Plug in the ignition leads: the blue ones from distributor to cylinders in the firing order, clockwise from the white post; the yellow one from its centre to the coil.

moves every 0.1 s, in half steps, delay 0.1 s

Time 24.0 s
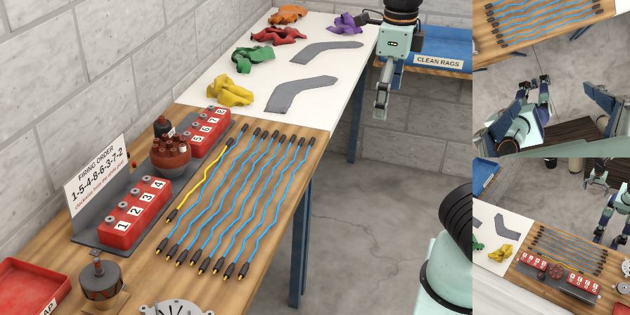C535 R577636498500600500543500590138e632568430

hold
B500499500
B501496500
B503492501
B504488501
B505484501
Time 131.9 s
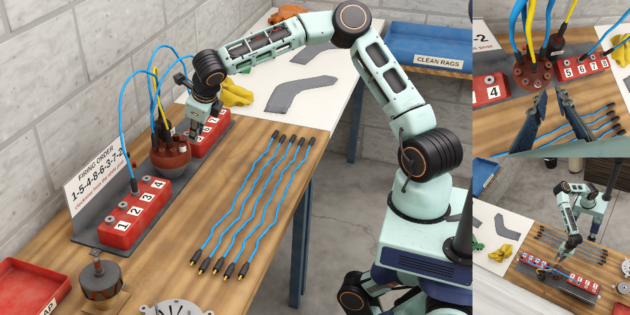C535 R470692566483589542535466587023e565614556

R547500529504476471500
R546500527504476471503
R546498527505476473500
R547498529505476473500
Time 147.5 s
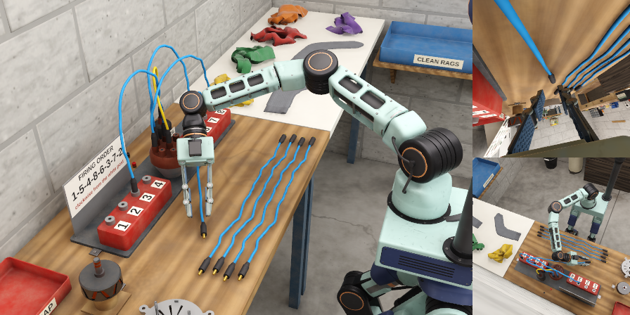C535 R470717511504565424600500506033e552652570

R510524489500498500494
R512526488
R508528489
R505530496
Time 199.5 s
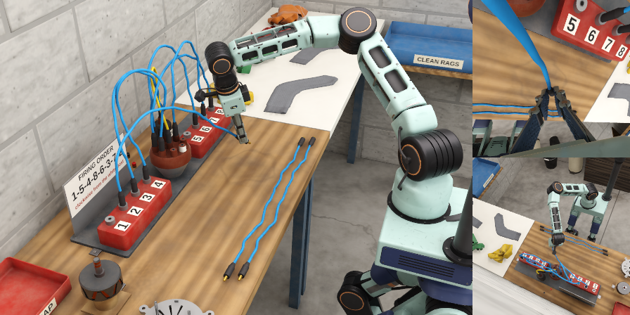C535 R498702578517596523483480597014e573623568

R466474485496516533500
R465474483496518533500
R466476485494518534500
R465474486494516534500
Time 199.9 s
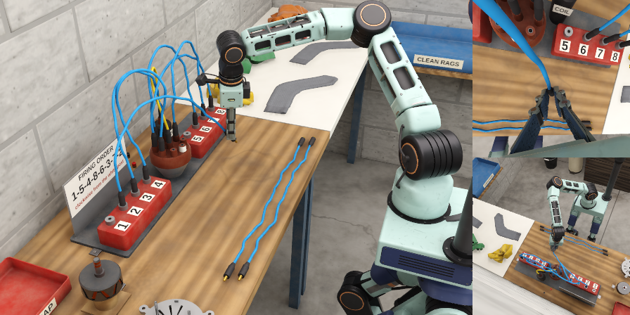C535 R490697574494598519501481598014e581619569

R465474486496516533500
R464474484496516533500
R464474484494516534500
R466474485494518534500
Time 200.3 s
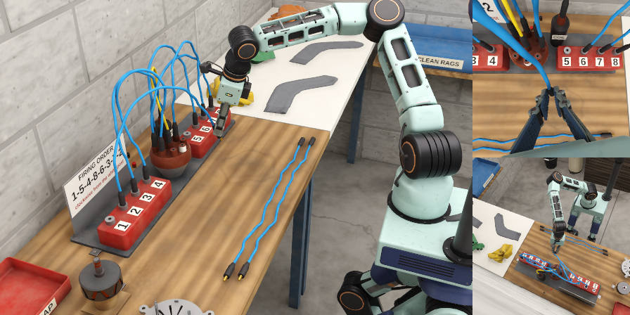C535 R481690570469594518519488597014e590615569

R465476488495518531500
R459478493495516531500
R451484499496514529500
R444494509496510524500
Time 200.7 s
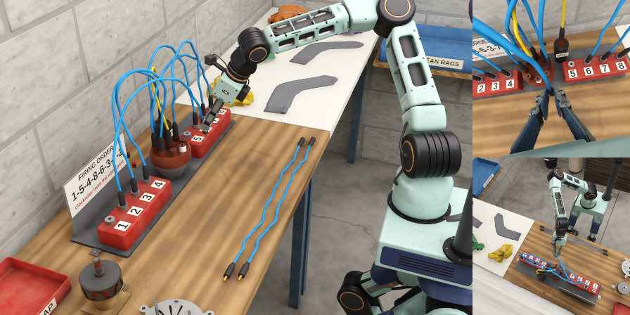C535 R473685568450585519533498594014e593612567

R439502516498508519500
R449510519499506512500
R465516514500504509500
R484514508
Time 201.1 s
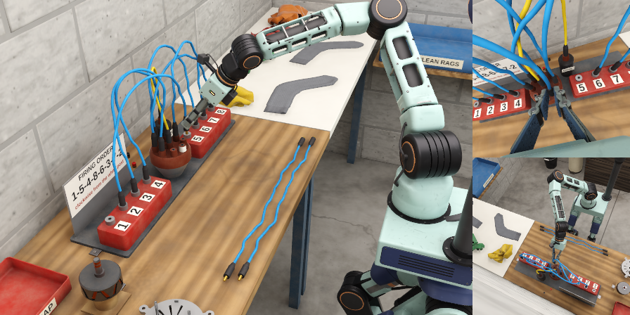C535 R462686571442579521538504592014e588615568

R495510504
hold
hold
hold
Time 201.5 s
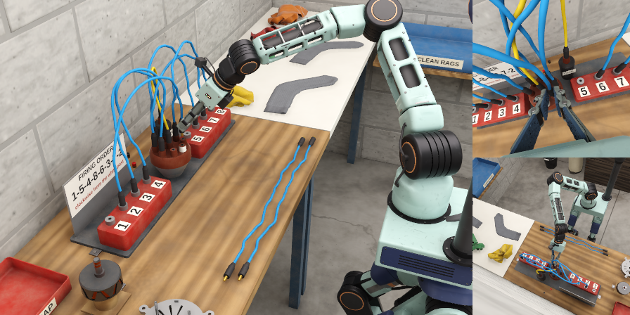C535 R460688572441578521539504592014e586616568

R501504497507500497500e491498495
R501506497511500495500
R501508497509500496500
R502508499
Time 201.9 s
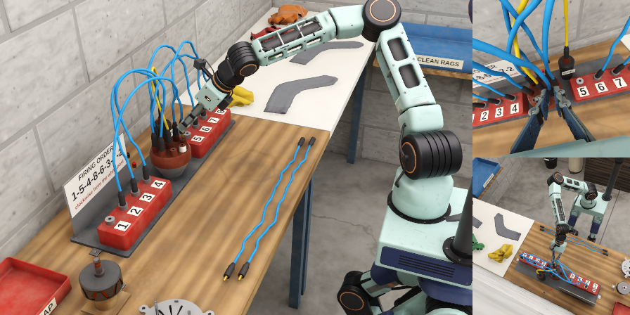C535 R460689572442578524539500592014e585615567

R500512500
R500516500
R500522500497500499500
R502526499498500496500
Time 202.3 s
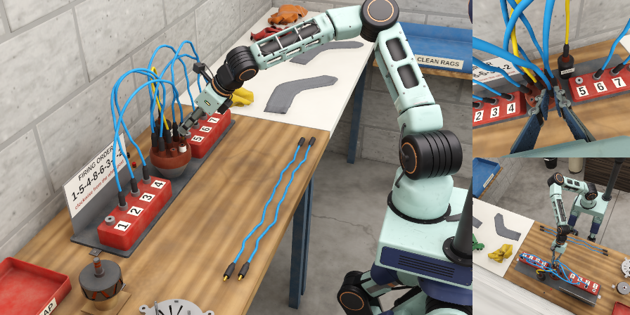C535 R460692572443578526539498592014e584615567

R502536499497500493500
R504542498496500491500
R504552498
R504560500493502490500
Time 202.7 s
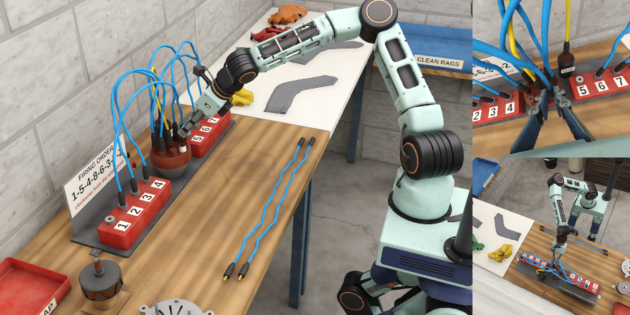C535 R460693572443578526538498592014e583616567

R504560500491502486500
R504552500494500487500
R504540500496500491500
R502526499497500493500
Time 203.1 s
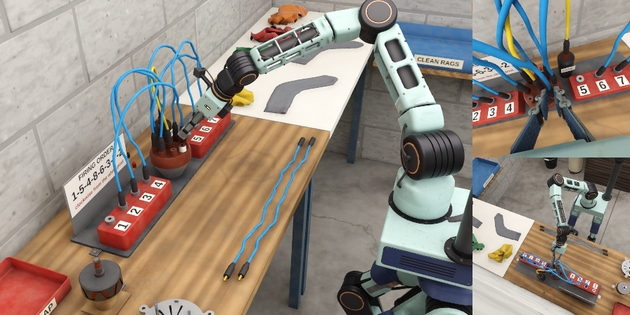C535 R460694572442578526539498592014e582617568

R502512499497500495500
R500498500499500498500
R500496500
hold
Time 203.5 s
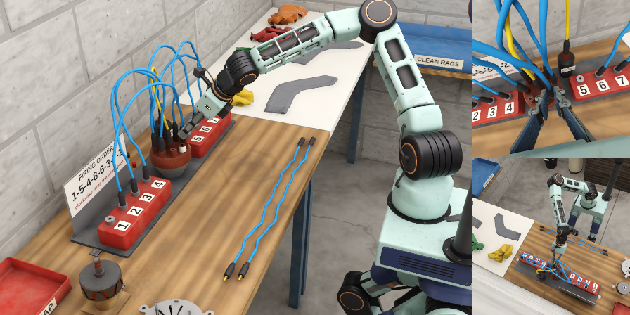C535 R460694572443578525539498592014e583616567

hold
R502496499501500502510
R502496499501500502509
hold
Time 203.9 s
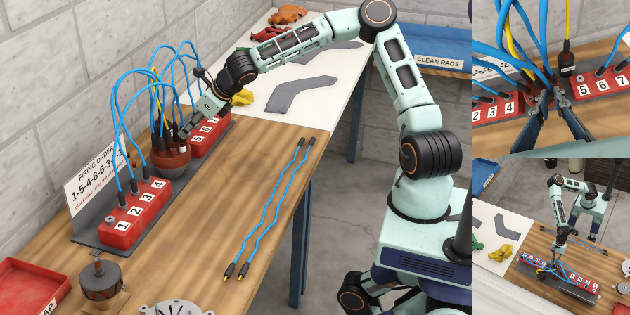C535 R460694572442578526539498592017e583616567

hold
R508500498501500497500
R521496492
R536494487502496495500
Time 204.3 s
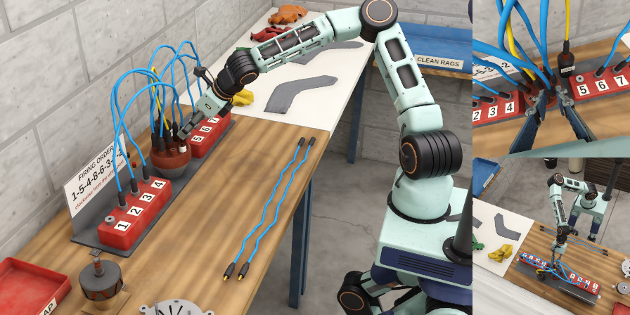C535 R461694571443578526539498592023e584615567

R556492487505490487500
R563496492507486481500
R559500503509482476500
R552508513510480473500
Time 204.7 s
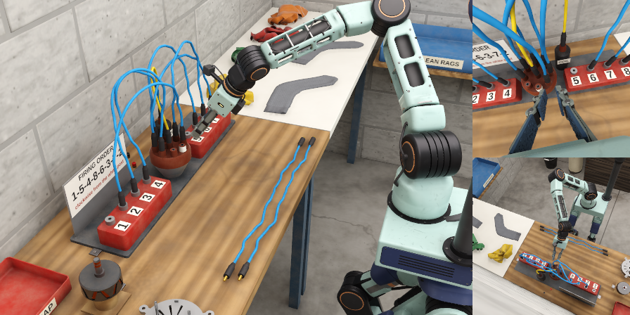C535 R473692569449582525530490595023e592611565

R548510517511478471500
R547510520511478468500
R545510521512478470500
R547510520512478470500
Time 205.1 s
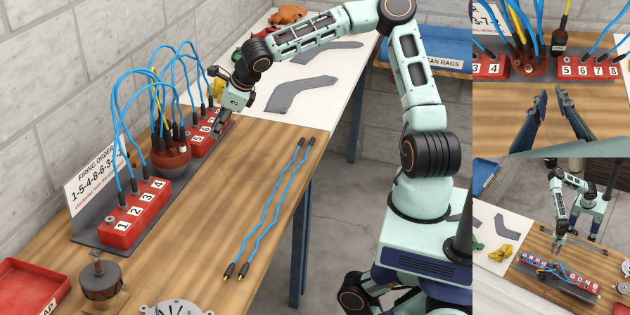C535 R482694572462589525514479597023e593612566

R547510520511478471500
R545510521511478471500
R545510521512480470500
R547508520512480470500
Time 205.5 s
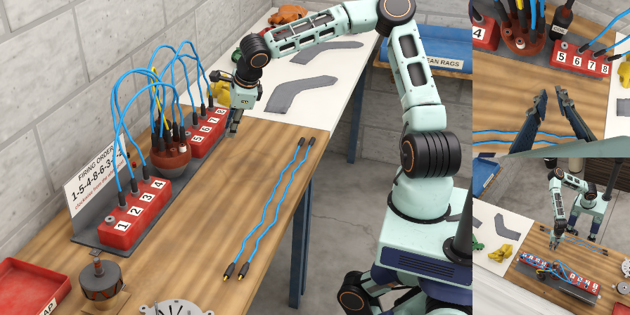C535 R493696577478594527491470595023e593612567

R547508520512478470500
R545508521511478473500
R547510520511478473500
R550512523512480470500
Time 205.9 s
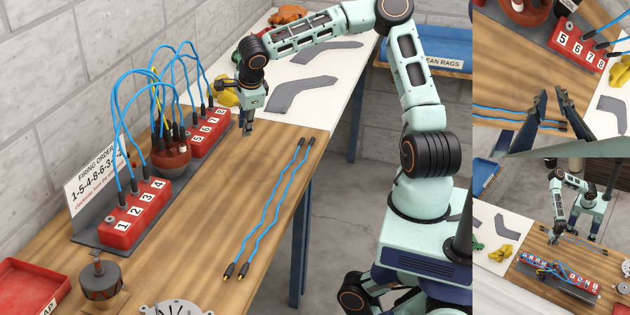C535 R503698581493594533469466589023e592611566

R551512524512478470500e496502500
R553514524511478471500
R556516525511480473500
R556516525513480472500
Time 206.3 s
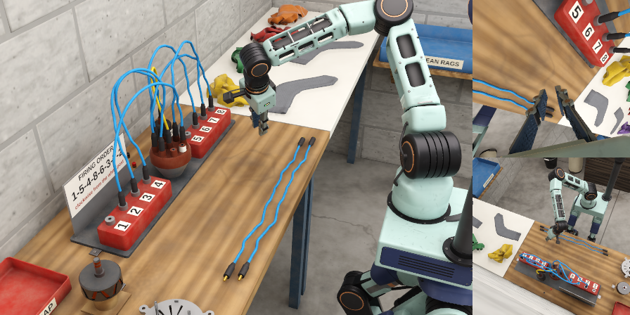C535 R516701587509590542445469578023e592611565

R556516525512478470500
R556516525511478471500
R557516526511478471500
R557516526511478471500
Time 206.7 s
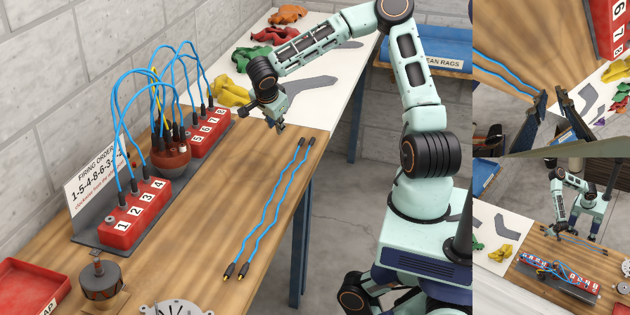C535 R527704591519584551429476566023e593610565

R556516525511480473500
R555516523513480472500
R550518523511480473500
R540524519510482475500
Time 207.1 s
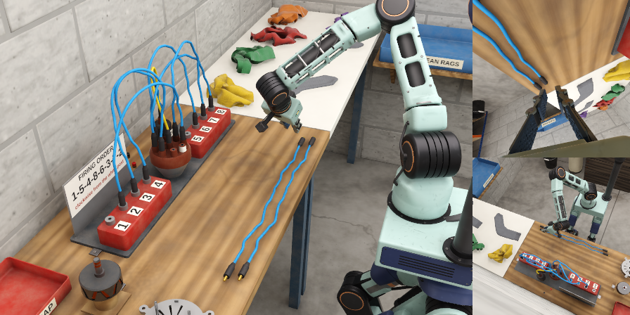C535 R540708598528572564414489550023e593610564

R528530513508484481500
R516530506505490487500
R508526503502494490500
R501516502
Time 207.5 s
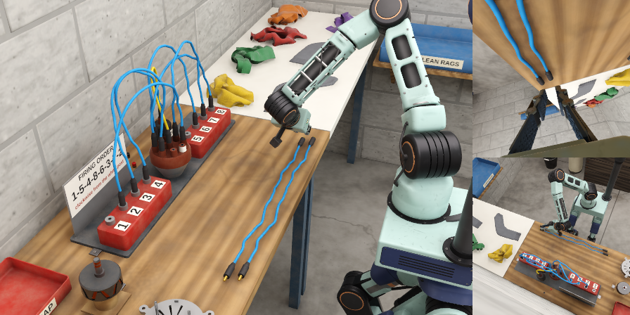C535 R546714600530565570409498541023e590613567

hold
hold
hold
R498512505
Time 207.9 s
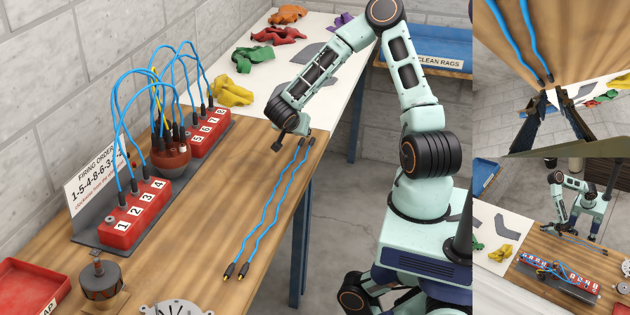C535 R546715600530564570408500540023e589614567

R497522512500498500500
R494528516
R494526516500498500500
R497528508500498500500
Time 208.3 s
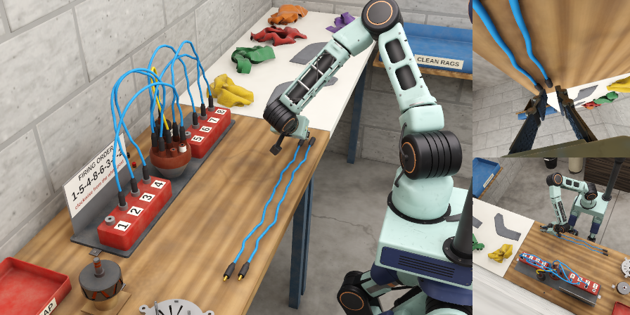C535 R545720603530564571408500539023e588617569

R499528503
R500522500
R500512500
hold
